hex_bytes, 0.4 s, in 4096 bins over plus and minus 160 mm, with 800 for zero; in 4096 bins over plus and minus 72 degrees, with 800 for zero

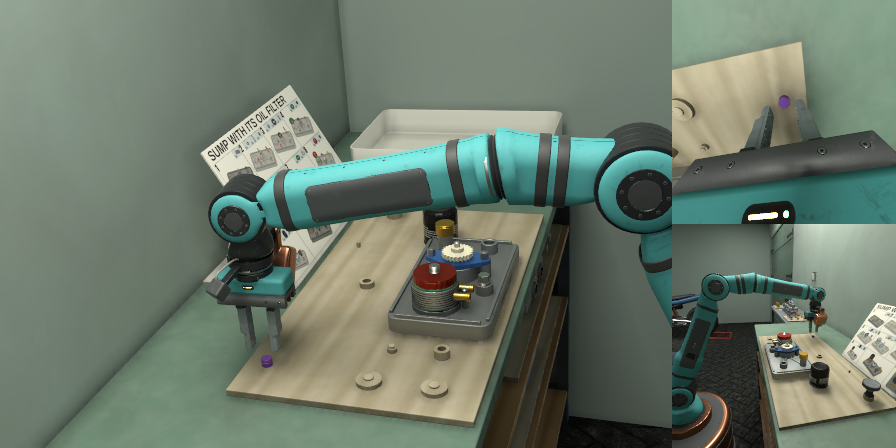R -183 731 1214, 0 100 0, -96 0 29, 32. Camera 788, -4 41 91, 100 10 0

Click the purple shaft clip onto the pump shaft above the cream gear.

7F880191E800800800B5D
